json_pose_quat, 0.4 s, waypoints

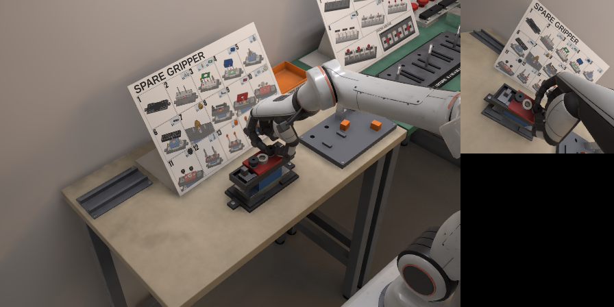R 507 29 91, 1 0 -100, 100 2 1, 6, tips 16 46 155, 32 83 157, 9 63 99, -14 58 88, -30 58 79. Base. Camera -169 690 942, 58 -46 -67, -65 -76 -4
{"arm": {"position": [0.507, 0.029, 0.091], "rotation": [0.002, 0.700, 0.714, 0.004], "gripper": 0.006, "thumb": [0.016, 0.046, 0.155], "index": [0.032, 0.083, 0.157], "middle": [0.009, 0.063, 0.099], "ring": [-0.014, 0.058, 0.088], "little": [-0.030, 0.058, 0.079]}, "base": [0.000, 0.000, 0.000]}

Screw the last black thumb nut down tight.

{"arm": {"gripper": 0.000, "thumb": [0.024, 0.044, 0.155], "index": [0.025, 0.085, 0.157], "ring": [-0.014, 0.058, 0.087]}}
